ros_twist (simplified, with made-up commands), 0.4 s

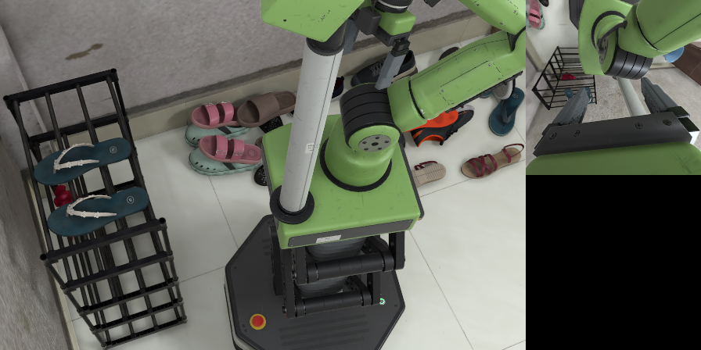R 68 19 1266, -27 22 -94, -89 -42 15, 94. Camera -616 375 2225, 45 -13 -88, -18 -98 5

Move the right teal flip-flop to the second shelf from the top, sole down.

twist: {linear: {x: 0.035, y: 0.128, z: 0.026}, angular: {x: -0.06, y: -0.33, z: -0.19}}
gripper: {position: 0.094}
